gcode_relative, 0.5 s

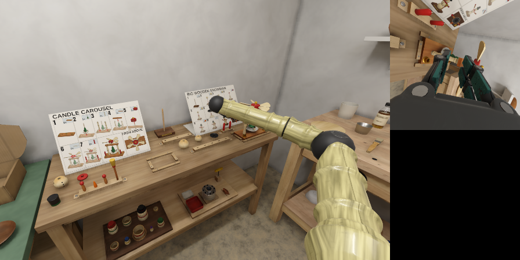R 830 -748 1002, 26 -83 -50, -2 -52 86, 30. Base. Head -31 28. Camera 129 -48 1413, 76 -45 -48, -51 -86 0

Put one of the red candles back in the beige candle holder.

G91 G1 X22.1 Y2.8 Z-29.0 A15.3 B-11.6 C-5.7 S30.0
